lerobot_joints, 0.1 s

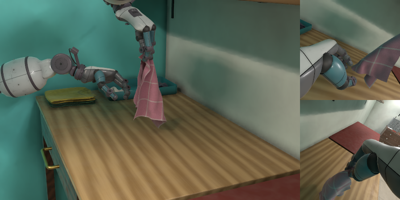R joints 103 13 -102 97 68 -111 158, 668 40 303, 18 1 -98, 29 -96 5, 0, tips 17 53 153, 30 61 154, 6 65 154. L joints 2 20 -3 119 34 -43 54, 599 159 136, 37 -77 -53, -91 -42 -1, 37, tips 22 -29 153, 30 -87 154, 6 -86 155. Torso joints 553. Base. Camera 288 -1158 543, 30 91 -30, 95 -31 1
{"right_j1.pos": 103.5, "right_j2.pos": 12.8, "right_j3.pos": -102.3, "right_j4.pos": 96.9, "right_j5.pos": 67.6, "right_j6.pos": -111.4, "right_j7.pos": 157.8, "right_grip.pos": 0, "right_thumb_x.pos": 17.5, "right_thumb_y.pos": 52.8, "right_thumb_z.pos": 152.7, "right_index_x.pos": 30.5, "right_index_y.pos": 60.9, "right_index_z.pos": 154.4, "right_middle_x.pos": 5.5, "right_middle_y.pos": 64.9, "right_middle_z.pos": 154.4, "left_j1.pos": 1.8, "left_j2.pos": 19.9, "left_j3.pos": -3.3, "left_j4.pos": 118.6, "left_j5.pos": 33.9, "left_j6.pos": -42.9, "left_j7.pos": 54.2, "left_grip.pos": 31, "left_thumb_x.pos": 21.6, "left_thumb_y.pos": -29.2, "left_thumb_z.pos": 153.3, "left_index_x.pos": 29.7, "left_index_y.pos": -86.7, "left_index_z.pos": 154.2, "left_middle_x.pos": 6.1, "left_middle_y.pos": -86.2, "left_middle_z.pos": 154.6, "t1.pos": 552.9, "forward.pos": 0.0, "left.pos": 0.0, "turn_left.pos": 0.0}

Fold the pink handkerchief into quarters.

{"right_j1.pos": 105.4, "right_j2.pos": 10.9, "right_j3.pos": -105.1, "right_j4.pos": 94.2, "right_j5.pos": 73.7, "right_j6.pos": -110.3, "right_j7.pos": 167.1, "right_grip.pos": 0, "right_thumb_x.pos": 26.1, "right_thumb_y.pos": 89.2, "right_thumb_z.pos": 135.1, "right_index_x.pos": 28.0, "right_index_y.pos": 36.2, "right_index_z.pos": 142.1, "right_middle_x.pos": 6.8, "right_middle_y.pos": 52.6, "right_middle_z.pos": 148.3, "left_j1.pos": 1.9, "left_j2.pos": 19.9, "left_j3.pos": -3.2, "left_j4.pos": 118.8, "left_j5.pos": 33.9, "left_j6.pos": -43.0, "left_j7.pos": 54.3, "left_grip.pos": 31, "left_thumb_x.pos": 21.6, "left_thumb_y.pos": -28.8, "left_thumb_z.pos": 153.2, "left_index_x.pos": 29.7, "left_index_y.pos": -87.3, "left_index_z.pos": 154.1, "left_middle_x.pos": 6.1, "left_middle_y.pos": -86.1, "left_middle_z.pos": 154.7, "t1.pos": 552.3, "forward.pos": 0.1, "left.pos": 0.1, "turn_left.pos": 0.0}
